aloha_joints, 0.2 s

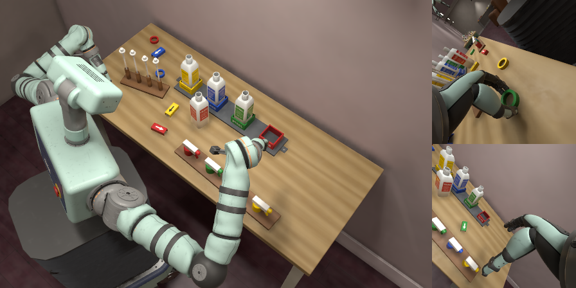R joints 71 91 -19 111 132 -103 51, 471 -301 331, 0 0 -100, 91 42 0, 81, tips 13 -10 103, 18 89 104, 3 90 105. L joints -18 51 40 111 142 -123 -35, 262 464 15, 0 0 -100, -26 97 0, 36, tips 13 -14 105, 20 -62 105, 6 -63 105. Torso joints 179. Base. Camera 75 -755 1385, 27 45 -85, 86 -51 0
[-0.319, 0.892, 0.696, 1.930, 2.475, -2.149, -0.612, 0.44, 0.013, -0.014, 0.105, 0.020, -0.062, 0.105, 0.006, -0.063, 0.105, 1.237, 1.597, -0.329, 1.938, 2.306, -1.796, 0.897, 1.00, 0.013, -0.010, 0.103, 0.018, 0.089, 0.104, 0.003, 0.090, 0.105, 0.179, 0.000, 0.000, 0.000]

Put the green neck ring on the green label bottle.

[-0.320, 0.892, 0.696, 1.931, 2.475, -2.148, -0.612, 0.25, 0.013, -0.023, 0.103, 0.020, -0.059, 0.105, 0.006, -0.059, 0.104, 1.237, 1.596, -0.329, 1.938, 2.306, -1.797, 0.897, 1.00, 0.013, -0.010, 0.103, 0.018, 0.089, 0.104, 0.003, 0.090, 0.105, 0.179, 0.000, 0.000, 0.000]
